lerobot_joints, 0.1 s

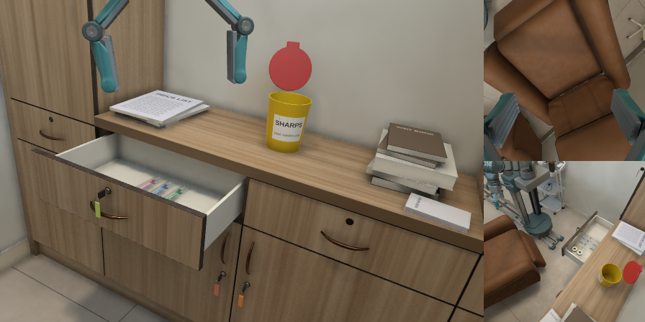R joints 54 116 98 98 -6 -109 -96, 394 -510 561, -1 -16 -99, 64 -76 11, 96. Torso joints 643. Base. Camera 120 -698 653, 83 35 -43, 44 -89 11
{"j1.pos": 53.7, "j2.pos": 116.3, "j3.pos": 97.8, "j4.pos": 97.8, "j5.pos": -6.4, "j6.pos": -109.3, "j7.pos": -96.2, "grip.pos": 100, "t1.pos": 642.8, "forward.pos": 0.0, "left.pos": 0.0, "turn_left.pos": 0.0}

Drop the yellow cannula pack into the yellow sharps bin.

{"j1.pos": 53.8, "j2.pos": 116.3, "j3.pos": 97.5, "j4.pos": 97.5, "j5.pos": -6.4, "j6.pos": -109.3, "j7.pos": -96.3, "grip.pos": 100, "t1.pos": 642.8, "forward.pos": 52.6, "left.pos": 0.0, "turn_left.pos": -0.1}
